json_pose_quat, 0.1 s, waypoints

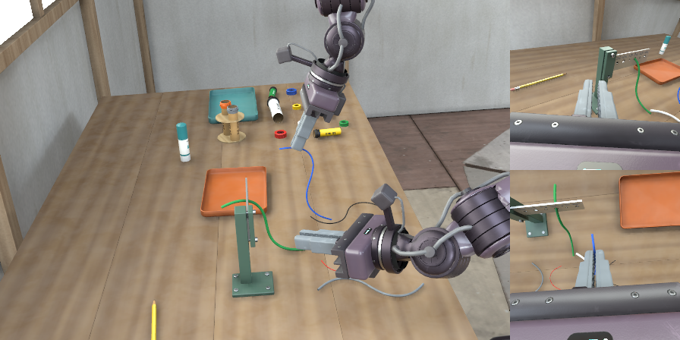R 521 -327 192, 34 -23 -91, -55 -83 1, 2. L 667 -127 140, 40 -90 -17, -92 -40 0, 7. Camera 1176 525 674, -49 -75 -44, -82 57 -6
{"right": {"position": [0.521, -0.327, 0.192], "rotation": [0.064, 0.936, -0.282, 0.202], "gripper": 0.002}, "left": {"position": [0.667, -0.127, 0.140], "rotation": [0.351, 0.641, -0.419, 0.539], "gripper": 0.007}}

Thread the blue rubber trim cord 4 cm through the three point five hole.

{"right": {"position": [0.538, -0.304, 0.194], "rotation": [0.061, 0.937, -0.282, 0.195], "gripper": 0.005}, "left": {"gripper": 0.009}}
